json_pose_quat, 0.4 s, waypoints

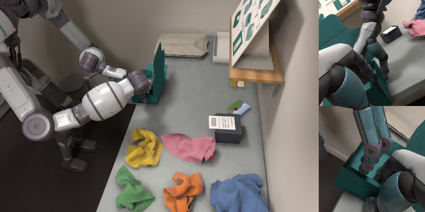R 699 -69 830, 0 0 -100, 2 100 0, 4, tips 22 48 152, 29 72 154, 6 73 154. L 602 -53 872, 40 -2 -91, -92 -2 -40, 63, tips 22 -17 153, 30 -103 155, 6 -99 154. Base. Camera 1023 -957 1728, -19 68 -71, 98 21 -7
{"right": {"position": [0.699, -0.069, 0.830], "rotation": [0.002, 0.009, 1.000, -0.002], "gripper": 0.004, "thumb": [0.022, 0.048, 0.152], "index": [0.029, 0.072, 0.154], "middle": [0.006, 0.073, 0.154]}, "left": {"position": [0.602, -0.053, 0.872], "rotation": [0.139, -0.698, 0.685, -0.153], "gripper": 0.063, "thumb": [0.022, -0.017, 0.153], "index": [0.030, -0.103, 0.155], "middle": [0.006, -0.099, 0.154]}, "base": [0.000, 0.000, 0.000]}

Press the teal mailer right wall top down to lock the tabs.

{"right": {"position": [0.700, -0.068, 0.827], "rotation": [0.000, 0.010, 1.000, -0.001], "gripper": 0.007, "thumb": [0.022, 0.047, 0.152], "index": [0.029, 0.074, 0.153], "middle": [0.006, 0.075, 0.154]}, "left": {"position": [0.590, -0.027, 0.900], "rotation": [0.108, -0.687, 0.711, -0.101], "gripper": 0.051, "thumb": [0.022, -0.023, 0.153], "index": [0.030, -0.097, 0.155], "middle": [0.006, -0.093, 0.154]}}
